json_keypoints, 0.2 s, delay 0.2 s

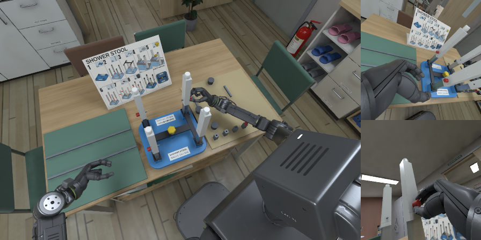R 546 -200 934, 35 94 2, 60 -23 76, 10, tips 12 28 104, 20 52 105, 6 50 105, -9 36 47, -18 35 43. L 462 276 997, -34 -83 -44, -91 17 39, 36, tips 13 -15 104, 19 -63 106, 5 -64 105, -8 -34 55, -18 -33 50. Base. Camera 182 183 1683, 35 -31 -88, -63 -77 2
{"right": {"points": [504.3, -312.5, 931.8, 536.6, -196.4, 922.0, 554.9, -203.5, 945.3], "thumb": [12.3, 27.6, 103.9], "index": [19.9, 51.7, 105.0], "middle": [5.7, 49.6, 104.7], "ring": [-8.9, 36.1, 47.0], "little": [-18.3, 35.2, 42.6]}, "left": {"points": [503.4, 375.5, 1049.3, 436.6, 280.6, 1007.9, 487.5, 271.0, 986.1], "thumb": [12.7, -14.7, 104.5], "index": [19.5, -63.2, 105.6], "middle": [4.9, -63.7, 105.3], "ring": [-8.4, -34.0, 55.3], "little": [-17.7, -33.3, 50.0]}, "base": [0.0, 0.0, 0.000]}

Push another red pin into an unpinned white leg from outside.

{"right": {"points": [504.4, -312.5, 932.3, 539.8, -197.6, 926.3, 551.9, -202.2, 941.6], "thumb": [12.7, 28.7, 103.8], "index": [19.8, 51.3, 104.5], "middle": [4.8, 49.2, 104.5], "ring": [-9.1, 36.4, 46.8], "little": [-17.4, 34.3, 43.3]}, "left": {"points": [503.4, 375.3, 1049.4, 436.6, 280.4, 1008.0, 487.4, 270.8, 986.1], "thumb": [12.8, -13.9, 104.5], "index": [19.5, -63.1, 105.6], "ring": [-8.4, -34.2, 54.9], "little": [-17.4, -33.3, 50.2]}}
